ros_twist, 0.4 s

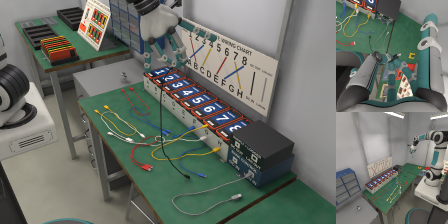R 476 -342 524, 40 -27 -88, -56 -83 0, 6, tips 0 -10 146, 98 -32 141, 7 9 146, -7 9 146, -100 -32 140. Base. Camera 75 -950 861, 42 71 -57, 85 -52 -1

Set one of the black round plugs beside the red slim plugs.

twist: {linear: {x: -0.171, y: -0.008, z: -0.128}, angular: {x: 0.30, y: 0.40, z: -0.13}}
gripper: {position: 0.005}
thumb: {thumb_x: 0.000, thumb_y: 0.000, thumb_z: 0.000}
index: {index_x: 0.000, index_y: 0.000, index_z: 0.000}
middle: {middle_x: 0.000, middle_y: 0.000, middle_z: 0.000}
ring: {ring_x: 0.000, ring_y: 0.000, ring_z: 0.000}
little: {little_x: 0.000, little_y: 0.000, little_z: 0.000}
cmd_vel: {linear: {x: 0.000, y: 0.000}, angular: {z: 0.000}}
